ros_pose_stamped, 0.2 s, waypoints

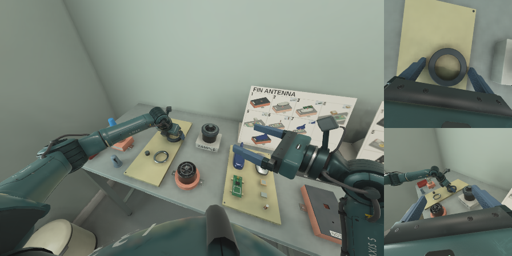R 390 -103 265, 58 79 -19, 81 -59 1, 110. L 604 194 31, 43 -11 -89, -24 -97 0, 102. Base. Camera 113 14 519, 75 12 -65, 16 -99 0
right_pose: {position: {x: 0.3905, y: -0.1031, z: 0.2654}, orientation: {x: -0.687, y: -0.352, z: -0.569, w: 0.283}}
right_gripper: {position: 0.1100}
left_pose: {position: {x: 0.6040, y: 0.1937, z: 0.0307}, orientation: {x: 0.966, y: -0.118, z: 0.228, w: 0.029}}
left_gripper: {position: 0.1024}
base: {forward: 0.0000, left: 0.0000, turn_left: 0.000}

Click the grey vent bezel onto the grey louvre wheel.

left_pose: {position: {x: 0.6038, y: 0.1938, z: 0.0308}, orientation: {x: 0.966, y: -0.117, z: 0.228, w: 0.029}}
left_gripper: {position: 0.0757}
